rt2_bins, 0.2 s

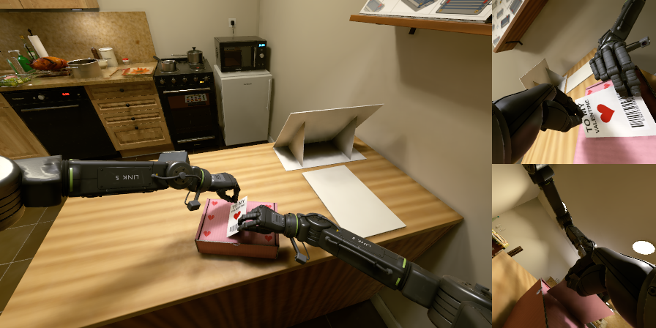R 455 -16 954, 19 85 -49, 0 50 87, 0, tips 12 38 103, 20 44 105, 4 45 104, -8 36 47, -18 35 43. L 545 7 969, 9 -24 -97, -35 90 -25, 0, tips 13 -37 104, 21 -42 105, 5 -42 105, -8 -35 50, -18 -34 45. Base. Head -4 39. Camera 140 -6 1437, 77 -5 -63, -7 -100 0

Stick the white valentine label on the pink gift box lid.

0 127 124 122 128 128 128 253 128 128 128 128 128 128 128 128 128 128 128 128 128 128 128 126 121 119 128 128 128 255 128 128 128 128 128 128 128 128 128 128 128 129 128 128 128 128 128 128 128 128
